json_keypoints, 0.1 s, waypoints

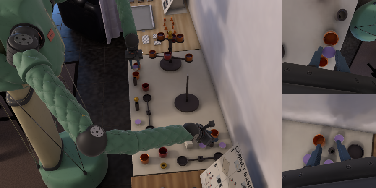R 953 -434 83, 64 31 -70, 44 -90 -1, 41. L 578 182 79, 0 0 -100, -100 0 0, 36. Base. Camera 634 -1354 1397, -2 70 -72, 100 -6 -8
{"right": {"points": [877.0, -471.2, 167.7, 940.1, -406.0, 83.4, 966.7, -461.1, 83.0]}, "left": {"points": [577.8, 181.9, 199.0, 550.2, 182.2, 79.0, 605.8, 182.3, 79.0]}, "base": [0.0, 0.0, 0.000]}

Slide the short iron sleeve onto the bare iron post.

{"right": {"points": [884.9, -478.4, 156.6, 951.9, -414.0, 74.8, 977.3, -469.7, 74.6]}, "left": {"points": [577.6, 182.5, 199.1, 567.8, 182.8, 79.1, 587.8, 182.8, 79.1]}, "base": [0.3, -0.1, 0.000]}
